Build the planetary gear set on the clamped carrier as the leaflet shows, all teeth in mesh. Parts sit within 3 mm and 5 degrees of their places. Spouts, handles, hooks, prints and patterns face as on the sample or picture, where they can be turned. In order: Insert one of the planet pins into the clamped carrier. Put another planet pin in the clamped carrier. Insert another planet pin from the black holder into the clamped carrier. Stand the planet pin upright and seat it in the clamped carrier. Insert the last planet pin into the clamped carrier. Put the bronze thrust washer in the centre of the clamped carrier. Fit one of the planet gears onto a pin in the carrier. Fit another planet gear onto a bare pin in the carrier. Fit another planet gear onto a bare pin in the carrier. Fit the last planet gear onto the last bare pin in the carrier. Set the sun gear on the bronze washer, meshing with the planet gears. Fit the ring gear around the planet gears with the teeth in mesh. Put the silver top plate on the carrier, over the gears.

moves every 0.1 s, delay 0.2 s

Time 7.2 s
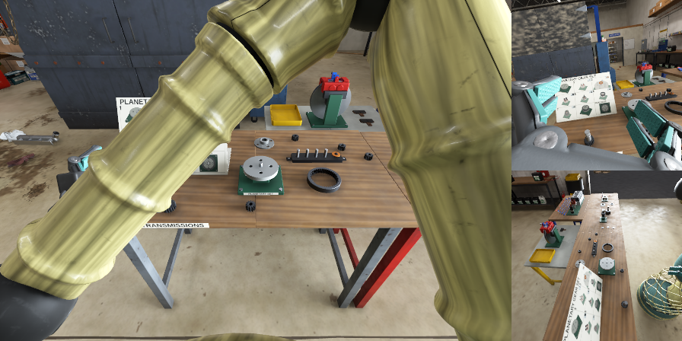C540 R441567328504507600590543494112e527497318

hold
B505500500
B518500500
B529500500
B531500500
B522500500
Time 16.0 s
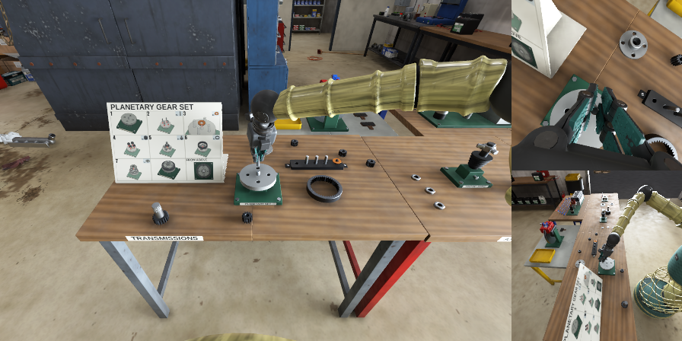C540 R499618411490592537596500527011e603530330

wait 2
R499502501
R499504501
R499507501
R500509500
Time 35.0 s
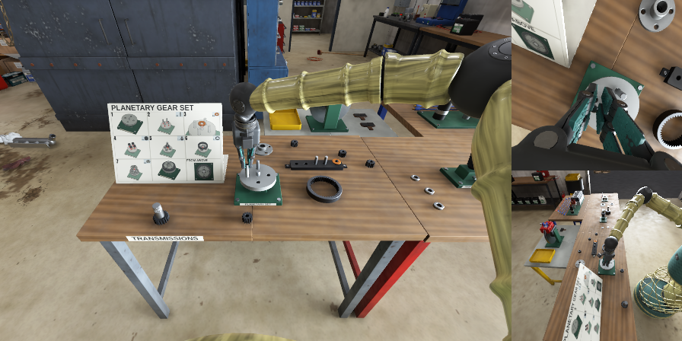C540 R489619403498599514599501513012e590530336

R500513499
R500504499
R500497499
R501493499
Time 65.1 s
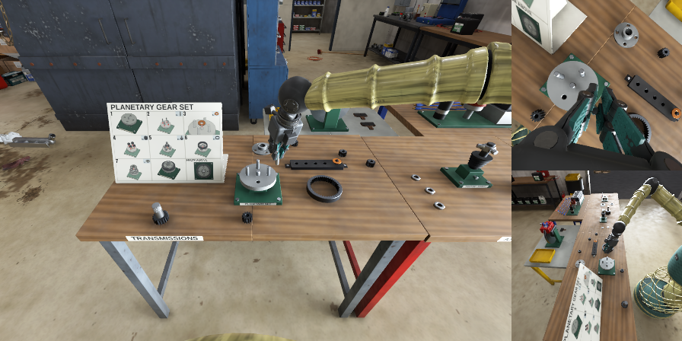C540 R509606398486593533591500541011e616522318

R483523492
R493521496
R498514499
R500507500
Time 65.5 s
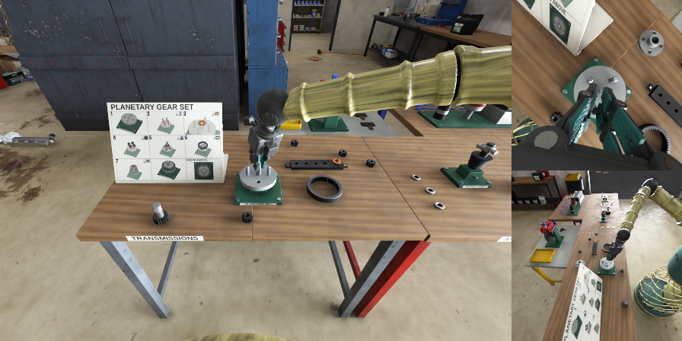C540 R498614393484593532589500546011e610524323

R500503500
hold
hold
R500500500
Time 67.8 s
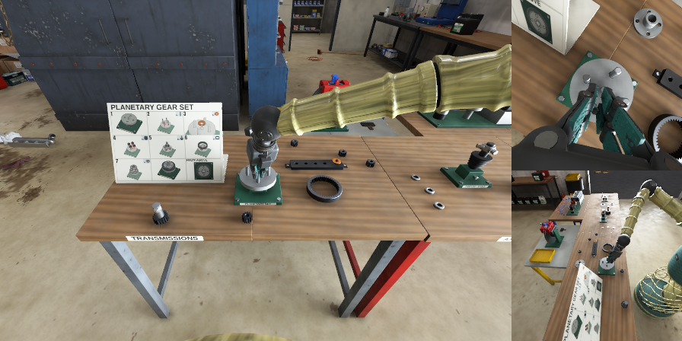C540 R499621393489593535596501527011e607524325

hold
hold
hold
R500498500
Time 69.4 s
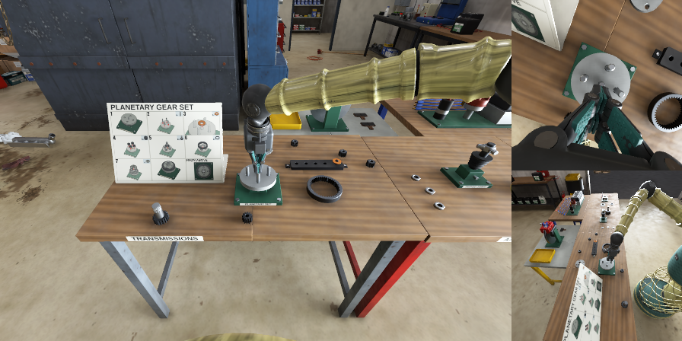C540 R499616393499599514599500511000e599523328

hold
hold
hold
R500503500
R500508501
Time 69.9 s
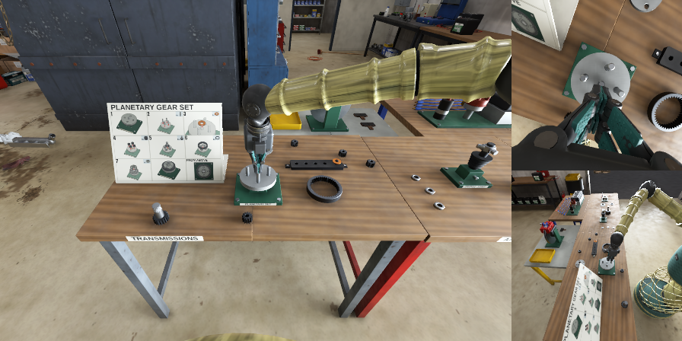C540 R499616393499599514599500511000e599523328

R500512501
R500516501
R500520501
R500521501
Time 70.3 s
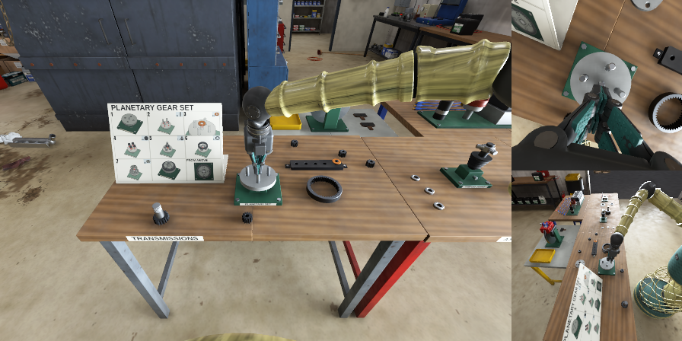C540 R499618394499599514599500511000e599524329

R500520501
R500518501
R500512501
R500506501
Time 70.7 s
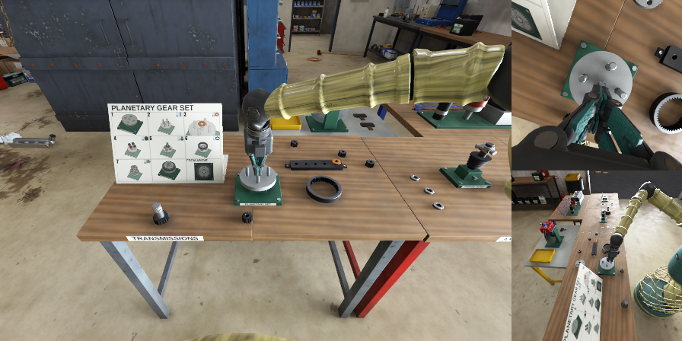C540 R499619394499599513599500511000e599525330

R500502500
R500499500
hold
hold
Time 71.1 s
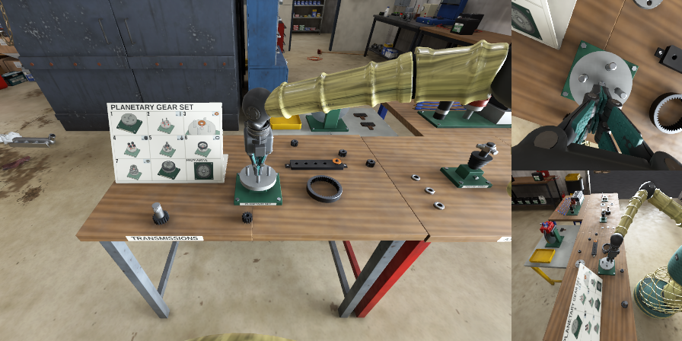C540 R499618393499599514599500511000e599524329

hold
R501494501
R505488503500500500540
R517487509499500500540
R530490515499501500540
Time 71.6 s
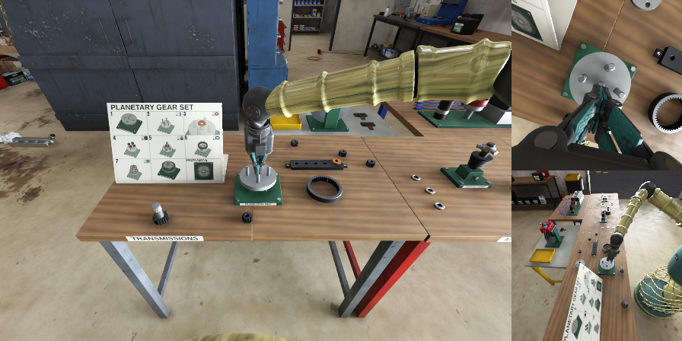C540 R500616394499599514599500511003e600523328

R540496520498503501524
R545501523498504500500
R547504524498504500500
R546506523498504500500
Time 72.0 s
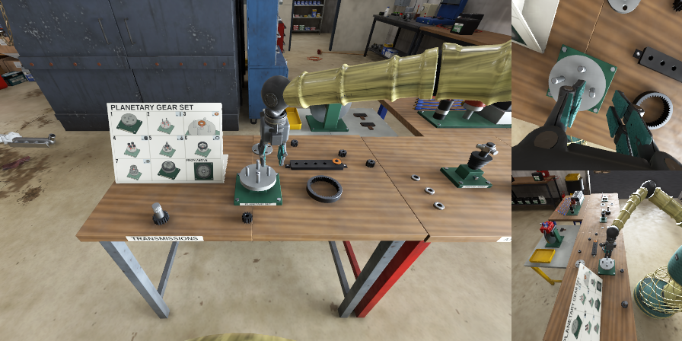C540 R516613402499599512600501507048e609525325

R546508523497505500500
R546509523497505500500
R546509524498505500500
R546509523498505499500e513517499
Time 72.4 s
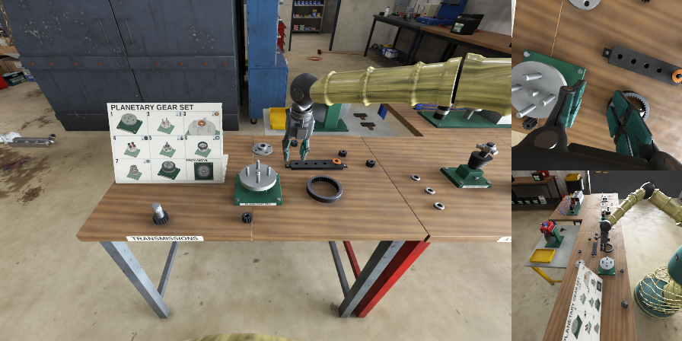C540 R536617413498600507600502500048e617531323

R546508523498504499500e510516500
R545509523497504500500
R545510523498505500500
R545512523498505499500
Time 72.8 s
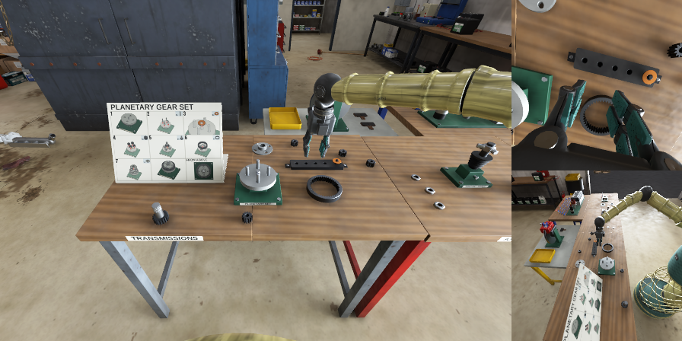C540 R554620422499600504600501494048e621536322

R544514522498504499500
R540516521499503499500
R531519516
R520519511
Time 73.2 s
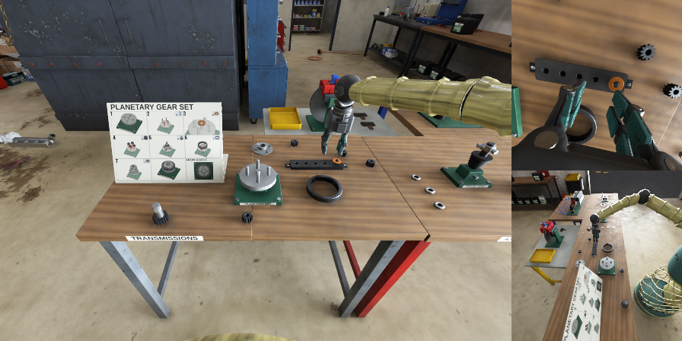C540 R577626433499600500599501487048e623545324

R509516505
R502511502
R500506500
R499503500
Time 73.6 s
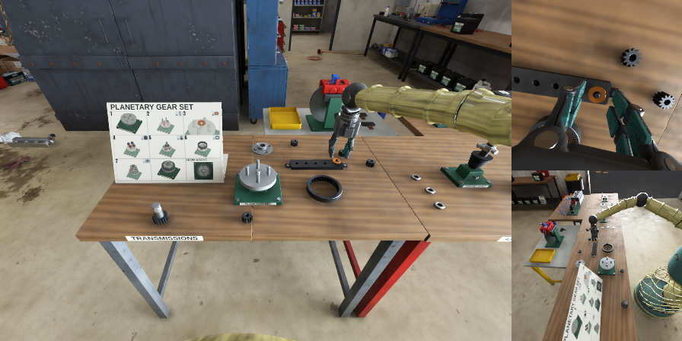C540 R582633436500600500599500487048e623550325

hold
hold
hold
hold
hold
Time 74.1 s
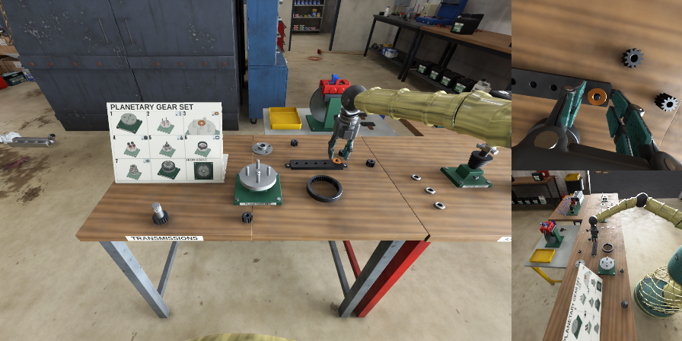C540 R582634436500600500599500487048e623550326

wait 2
R499504498
R499509496
R500512497
R500511498
R499508499
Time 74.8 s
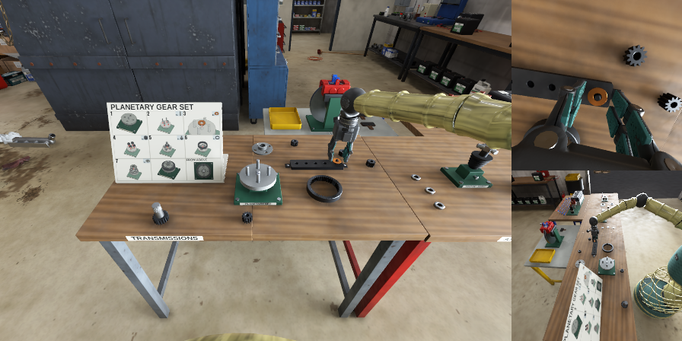C540 R582638435500600500599500487048e624551325

R499505500
R499502500
R499501500
R499500500500500500460
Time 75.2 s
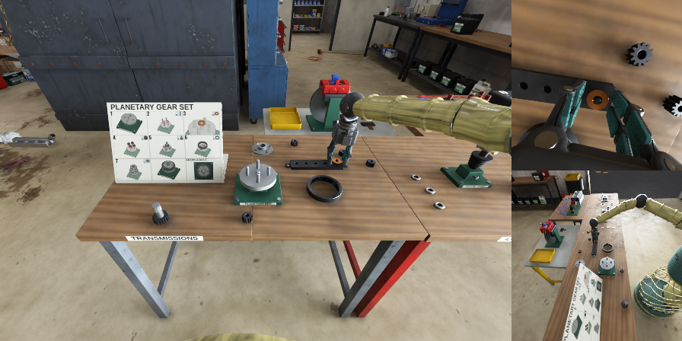C540 R582640435500600500599500487048e624553326

R499500500500500500460
R500500499500500500460
R500500499500500500490
R500500500500500500490
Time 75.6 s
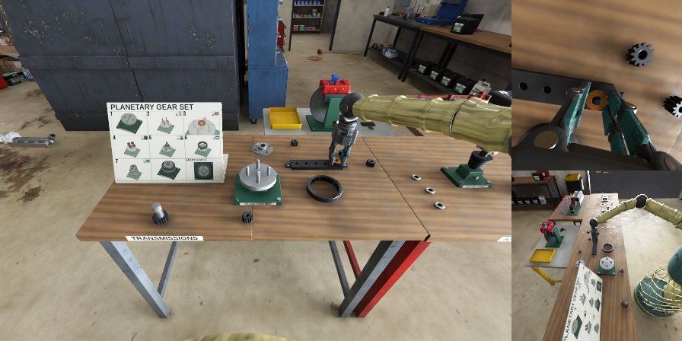C540 R582640435500600500599500487032e624553326

R499500500499500500490
hold
hold
R500500500
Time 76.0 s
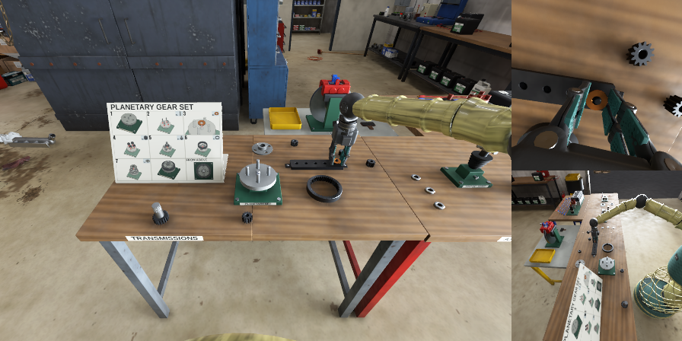C540 R582640435500600500599500487032e624553326

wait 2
R500494500
R498487499
R488478495
R477473490
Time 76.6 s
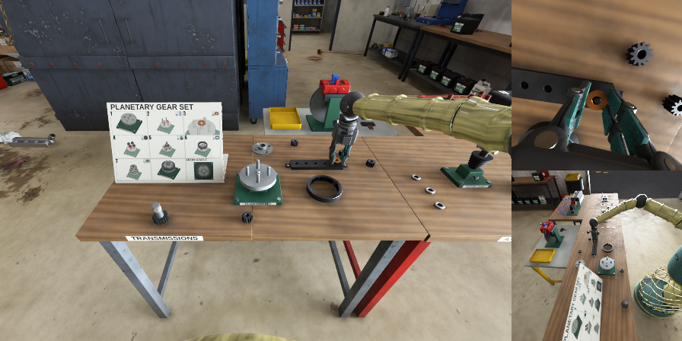C540 R582638435500600500599500487032e624551325

R465473486500499500500
R458478482500498500500
R455483481500497500500
R454485481500497500500
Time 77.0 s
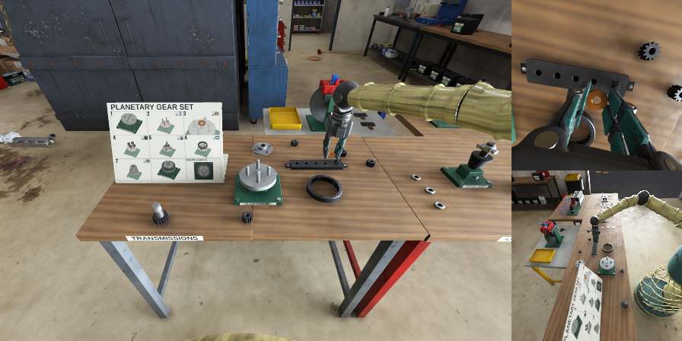C540 R568627429500600500599500488032e622543324

R453486480499498500500
R452486480499497500500
R452487480500497501500
R453488480500497501500
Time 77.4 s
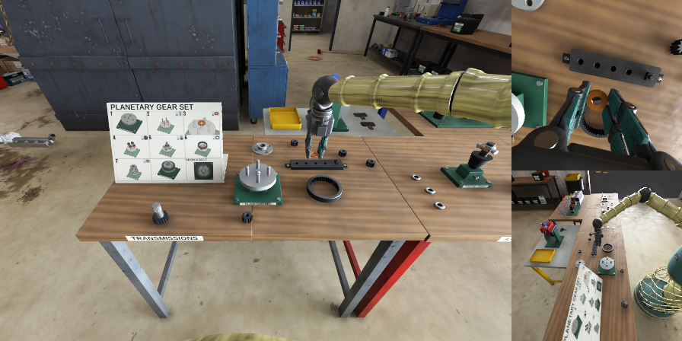C540 R547621420501600500600499493032e617536325

R454488480499497500500
R453488481499497500500
R452489481500497500500
R453490480
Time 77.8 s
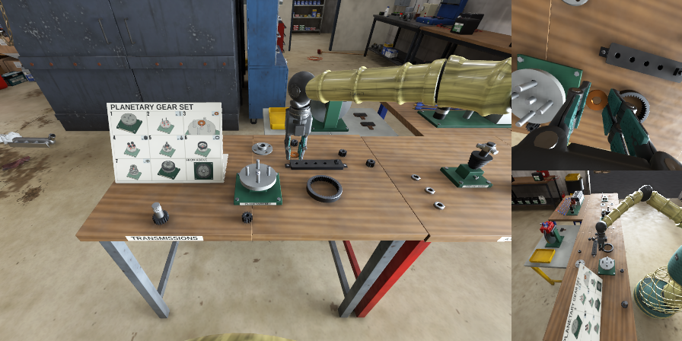C540 R527616412500600500600500497032e608531327

R453493480500498501500
R454496481
R463502485500499500500e482500508
R474508489500499500500e487504507
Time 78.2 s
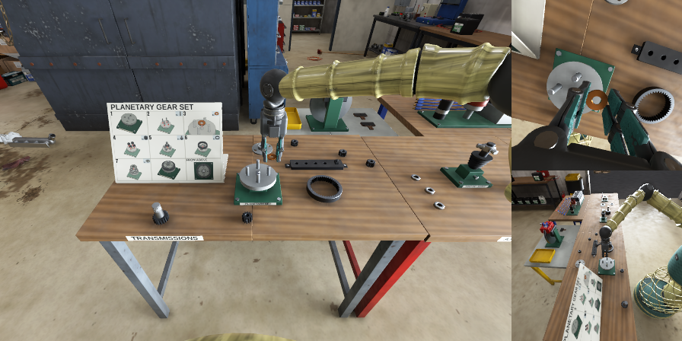C540 R506613403500600500600500500032e598526330

R486511494
R495509498
R500505499
R500503499
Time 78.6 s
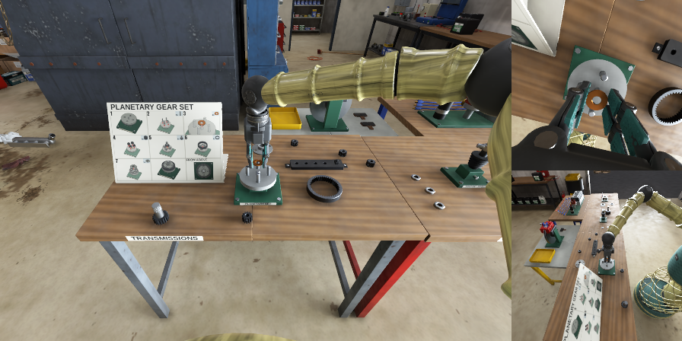C540 R499616400500600500600500501032e594528332

R500501500
hold
R500500500
hold
R500500500
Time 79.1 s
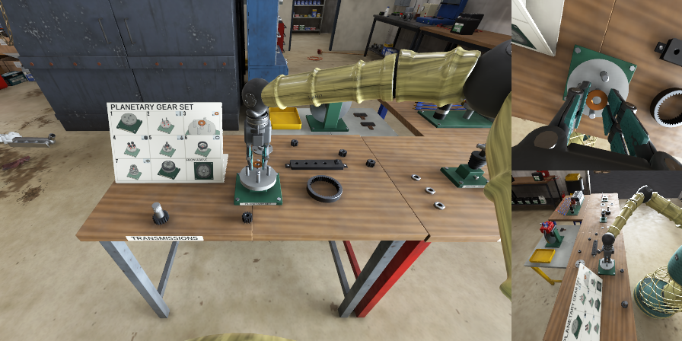C540 R499618400500600500600500501032e594528333

hold
R500500500
R501501500
R502503499
R501506499
R500509500
R500512500
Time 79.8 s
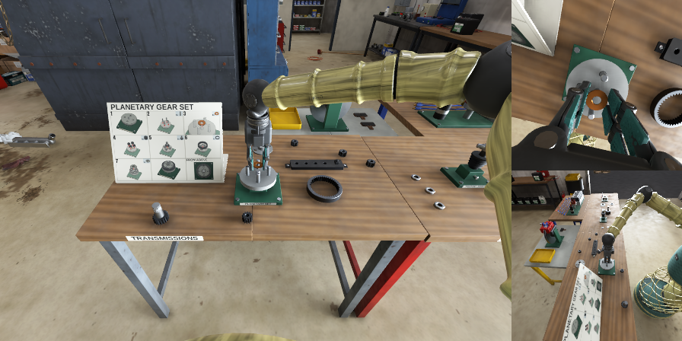C540 R499619400500600500600500501032e595529333

R500514500
R500513500
R500511500
R499509499
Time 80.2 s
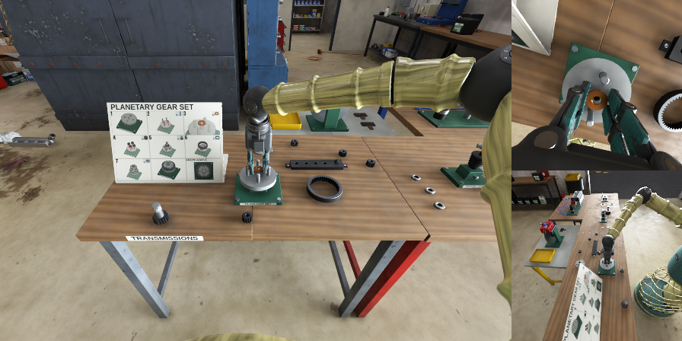C540 R499624400500600500600500501032e594532334

R500507499
R500503500
R500501500500500500510
R500501500500500500505
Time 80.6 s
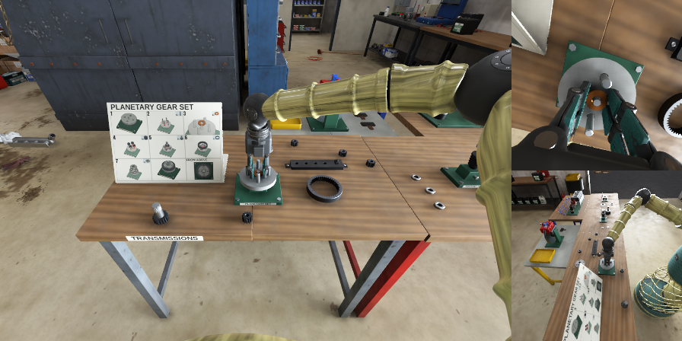C540 R499628400500600500600500501032e594533335

hold
R500501500
hold
hold
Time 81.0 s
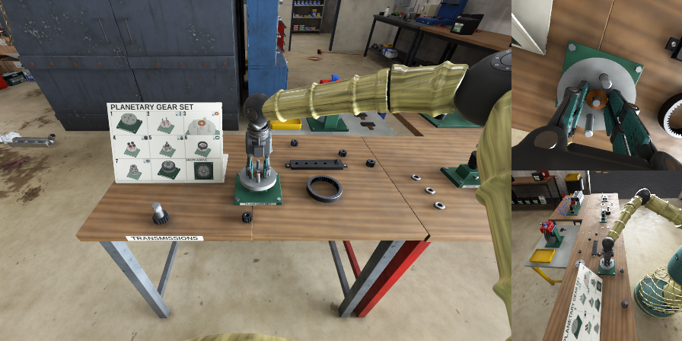C540 R499628400500600500600500501037e594533335

R500495500
R500487500
R500474500
R503467502500500500511
R517472511
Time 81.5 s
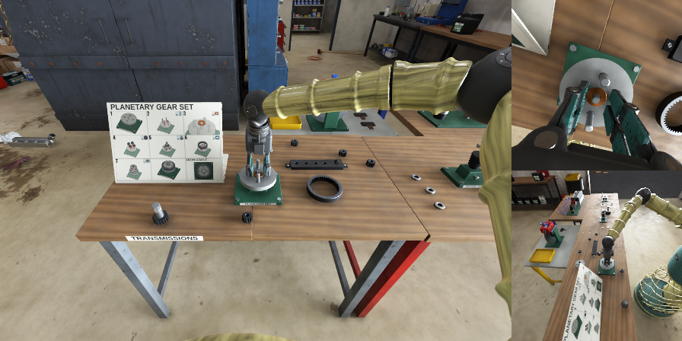C540 R499622400500600500600500501038e595530333

R532483520501501500500
R542494525503502500500
R546500527505502499500
R546503528506502499500
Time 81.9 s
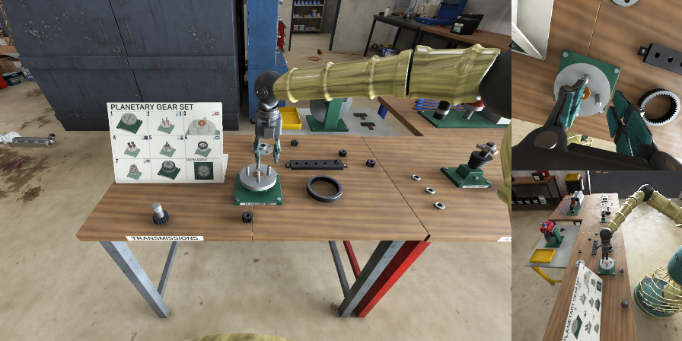C540 R512613407500600503600500500048e601528330

R546505529506503499500
R547507529507503499500
R546507528507503499500
R546507528507503499500
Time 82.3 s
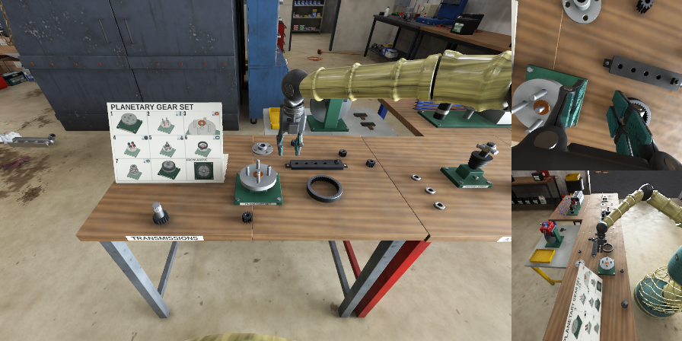C540 R532616420501599511600499496048e610531326

R546507528507503499500
R546507528507503499500
R546507528508503499500
R546507529508503499500
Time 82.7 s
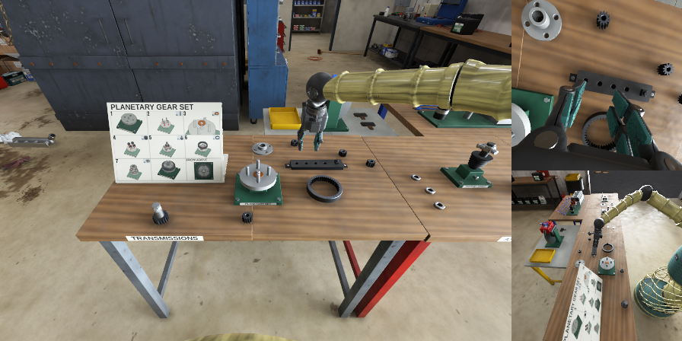C540 R553619432503598521600499491048e618535324

R545507529507503499500
R546508529507503499500
R546510528507503500500
R545512527507502500500
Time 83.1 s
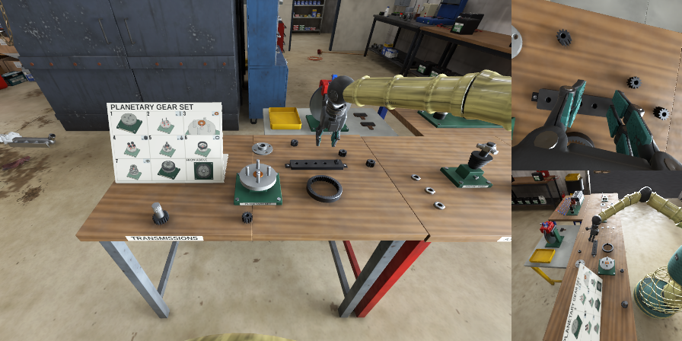C540 R573622445505595531599499486048e623540322

R542515526505502499500
R533518521503501499500
R522519515
R511516507
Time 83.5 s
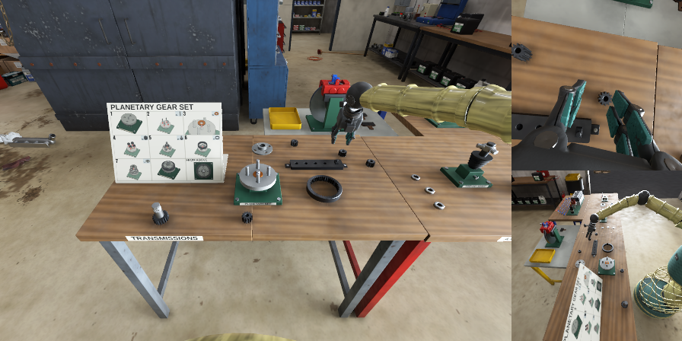C540 R591629456506593537599500484048e626548323

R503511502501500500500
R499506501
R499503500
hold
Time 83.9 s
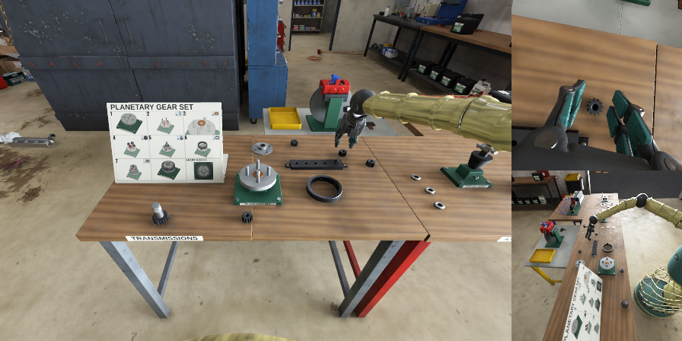C540 R595634458506593538599500484048e626552324

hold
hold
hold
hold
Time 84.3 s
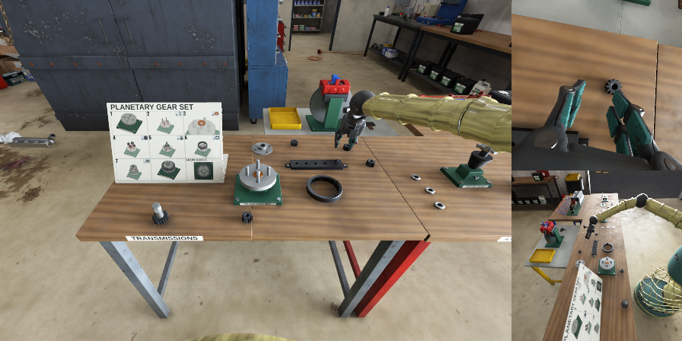C540 R595635458506592538599500484048e626552324

hold
R503498504
R508496509
R514496517
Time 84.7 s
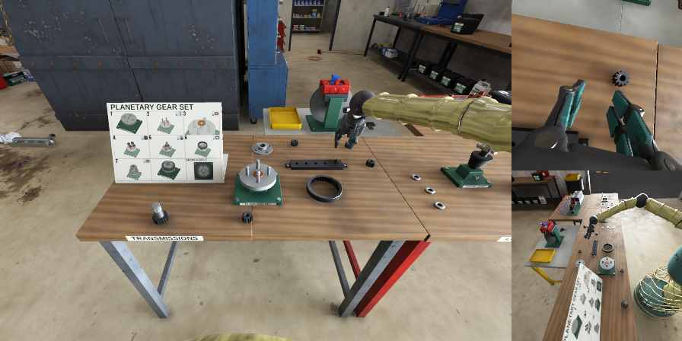C540 R595634459506592538599500484048e625553325

R519498523501500500500
R517506521
R513514515
R507518507
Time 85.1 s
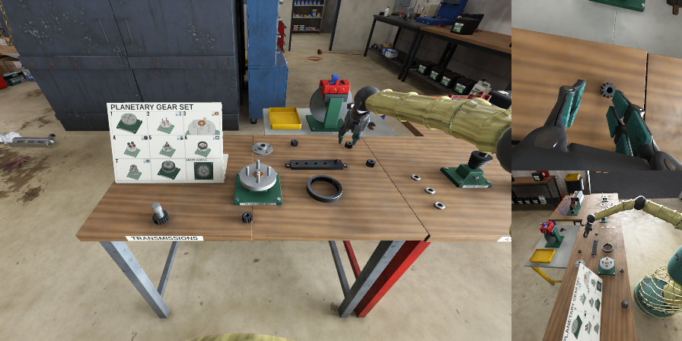C540 R603634467506592538599501484048e621558329

R501515502
R499510500
R499505500
R500504500
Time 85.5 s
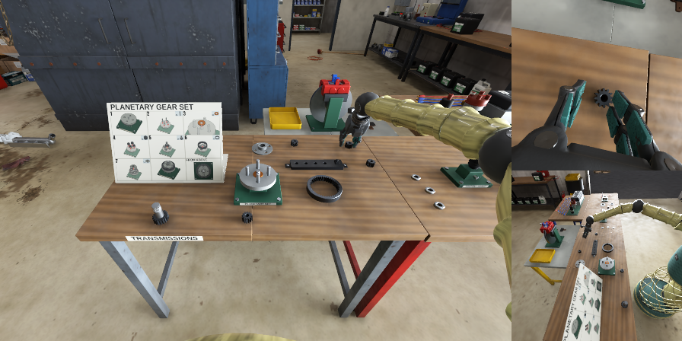C540 R604641469506592538599500484049e620562331

hold
hold
R499500500500500500460
R499501500500500500460
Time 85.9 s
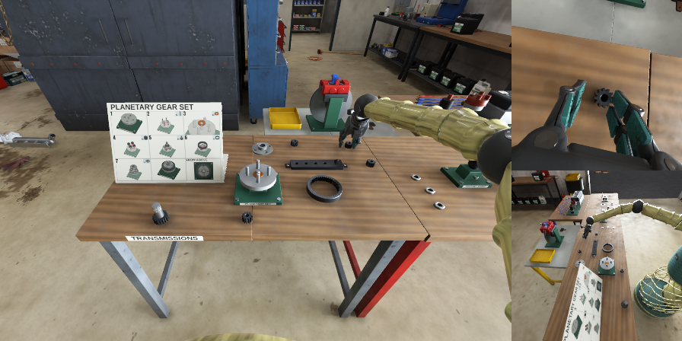C540 R604642469506592538599500484048e620563331

R499501500500500500460
R499502500500499500474
hold
hold
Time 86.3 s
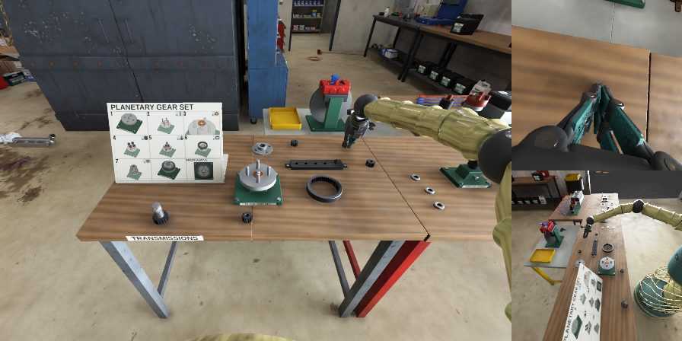C540 R604642469506592539599500484000e620563330

hold
hold
R500501500500500500540
R500501500500500500540
R500501500500500500540
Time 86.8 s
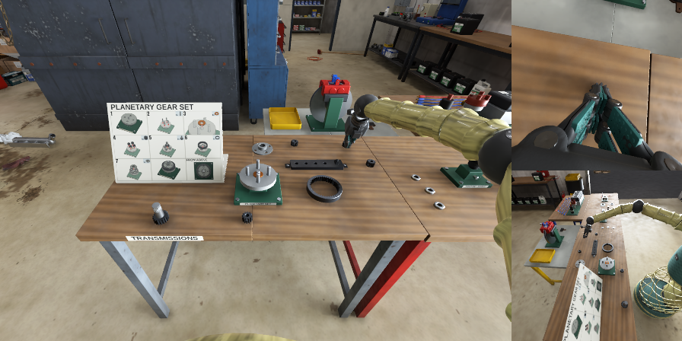C540 R604641469506592539599500484002e620563330

R499503500499500500524
hold
hold
R500500501
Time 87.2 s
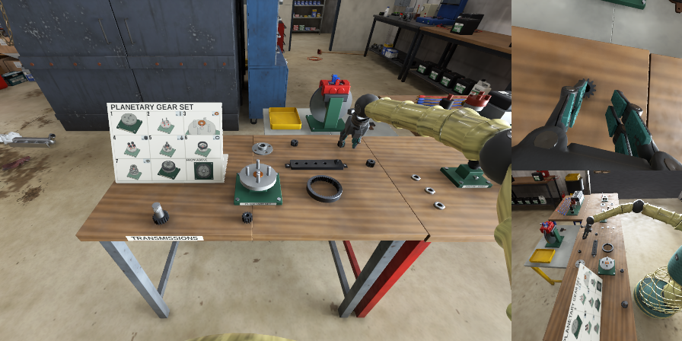C540 R604641469506592539599500484049e620563330

R500496501
R500490500
R499483499
R499482499
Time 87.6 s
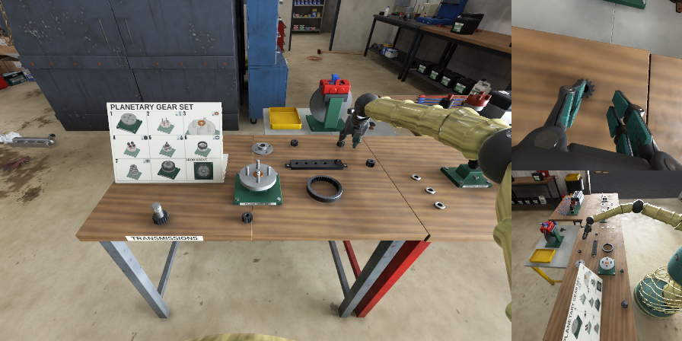C540 R604640469506592538599500484049e620562330

R499487500
R500493501
R500496501
R500497500
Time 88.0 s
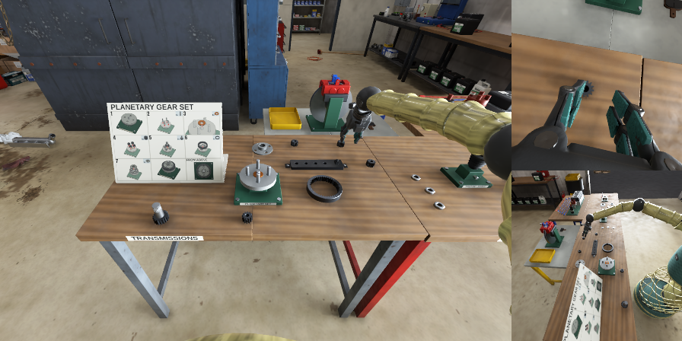C540 R604634469506592538599500484049e620559330

hold
hold
hold
R497497503501502500500
R493495507503505499500
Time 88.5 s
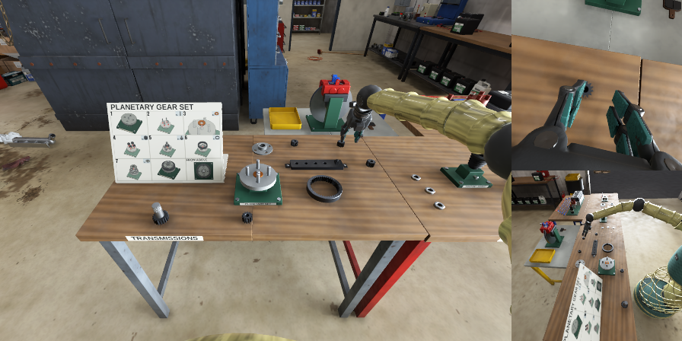C540 R604633469506592538599500484048e620559330

R490496512505509498500
R489500514506513498500
R491508512506512499500
R494517507505509499500
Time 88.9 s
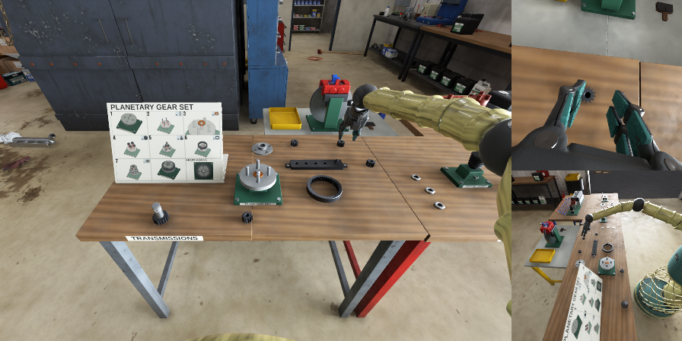C540 R602632473512590542597500474049e615557333

R497518503503505499500
R499515501
R500509499
R500506499
